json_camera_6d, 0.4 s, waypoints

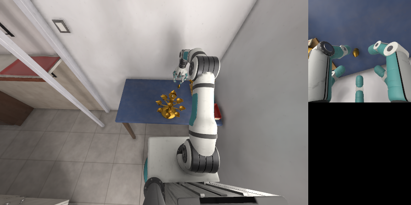R 237 -220 982, 1 55 83, -22 -81 54, 67, tips 0 -41 147, 40 -13 146, 25 34 146, -25 33 147, -40 -12 147. Base. Camera 846, 0 -55 -84
{"arm": {"position": [0.237, -0.220, 0.982], "rotation": [-0.976, 0.188, -0.108, -0.216, -0.813, 0.541], "gripper": 0.067, "thumb": [0.000, -0.041, 0.147], "index": [0.040, -0.013, 0.146], "middle": [0.025, 0.034, 0.146], "ring": [-0.025, 0.033, 0.147], "little": [-0.040, -0.012, 0.147]}, "base": [0.000, 0.000, 0.000]}

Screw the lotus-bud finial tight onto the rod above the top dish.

{"arm": {"position": [0.269, -0.203, 1.054], "rotation": [-0.842, 0.449, -0.300, -0.539, -0.701, 0.466], "gripper": 0.067, "thumb": [0.000, -0.041, 0.147], "index": [0.039, -0.013, 0.146], "middle": [0.025, 0.034, 0.146], "ring": [-0.024, 0.034, 0.147], "little": [-0.040, -0.012, 0.146]}, "base": [0.000, 0.000, 0.000]}
